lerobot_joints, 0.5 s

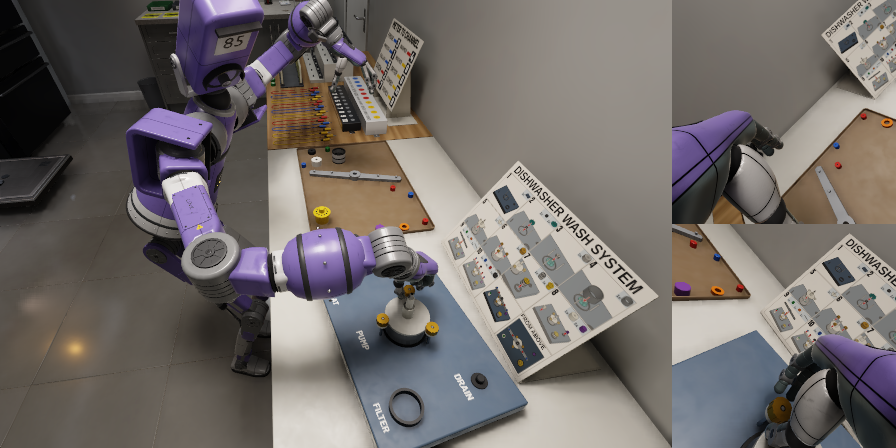R joints 102 61 -71 78 100 -62 -32, 590 -322 105, 0 0 -100, 72 69 0, 33, tips 15 23 124, 24 71 125, 6 71 125, -10 40 66. L joints 144 69 -74 126 90 -97 56, 419 238 333, 0 0 -100, -100 0 0, 96, tips 15 12 123, 21 -106 124, 4 -106 125, -13 -107 122. Torso joints 409. Base. Camera 482 -821 730, -8 74 -66, 99 10 -1
{"right_j1.pos": 102.3, "right_j2.pos": 61.3, "right_j3.pos": -70.7, "right_j4.pos": 78.4, "right_j5.pos": 100.1, "right_j6.pos": -61.7, "right_j7.pos": -32.2, "right_grip.pos": 34, "right_thumb_x.pos": 14.9, "right_thumb_y.pos": 23.0, "right_thumb_z.pos": 124.0, "right_index_x.pos": 24.1, "right_index_y.pos": 70.5, "right_index_z.pos": 125.2, "right_middle_x.pos": 5.8, "right_middle_y.pos": 70.8, "right_middle_z.pos": 124.9, "right_ring_x.pos": -9.8, "right_ring_y.pos": 40.5, "right_ring_z.pos": 66.1, "left_j1.pos": 143.7, "left_j2.pos": 69.2, "left_j3.pos": -73.5, "left_j4.pos": 125.8, "left_j5.pos": 90.4, "left_j6.pos": -97.3, "left_j7.pos": 56.1, "left_grip.pos": 100, "left_thumb_x.pos": 15.1, "left_thumb_y.pos": 12.0, "left_thumb_z.pos": 123.1, "left_index_x.pos": 21.1, "left_index_y.pos": -105.7, "left_index_z.pos": 124.2, "left_middle_x.pos": 4.0, "left_middle_y.pos": -106.2, "left_middle_z.pos": 125.3, "left_ring_x.pos": -12.5, "left_ring_y.pos": -106.9, "left_ring_z.pos": 121.6, "t1.pos": 409.5, "forward.pos": 0.0, "left.pos": 0.0, "turn_left.pos": 0.0}

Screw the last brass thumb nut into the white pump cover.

{"right_j1.pos": 102.3, "right_j2.pos": 61.3, "right_j3.pos": -70.7, "right_j4.pos": 78.4, "right_j5.pos": 100.1, "right_j6.pos": -61.7, "right_j7.pos": -32.2, "right_grip.pos": 20, "right_thumb_x.pos": 15.0, "right_thumb_y.pos": 29.2, "right_thumb_z.pos": 123.9, "right_index_x.pos": 24.1, "right_index_y.pos": 61.5, "right_index_z.pos": 125.2, "right_middle_x.pos": 6.7, "right_middle_y.pos": 63.5, "right_middle_z.pos": 124.9, "right_ring_x.pos": -9.9, "right_ring_y.pos": 40.4, "right_ring_z.pos": 65.3, "left_j1.pos": 143.7, "left_j2.pos": 69.2, "left_j3.pos": -73.5, "left_j4.pos": 125.8, "left_j5.pos": 90.4, "left_j6.pos": -97.3, "left_j7.pos": 56.2, "left_grip.pos": 100, "left_thumb_x.pos": 15.1, "left_thumb_y.pos": 12.0, "left_thumb_z.pos": 123.1, "left_index_x.pos": 21.1, "left_index_y.pos": -105.7, "left_index_z.pos": 124.2, "left_middle_x.pos": 4.0, "left_middle_y.pos": -106.2, "left_middle_z.pos": 125.3, "left_ring_x.pos": -12.5, "left_ring_y.pos": -106.9, "left_ring_z.pos": 121.6, "t1.pos": 409.5, "forward.pos": 0.0, "left.pos": 0.0, "turn_left.pos": 0.0}
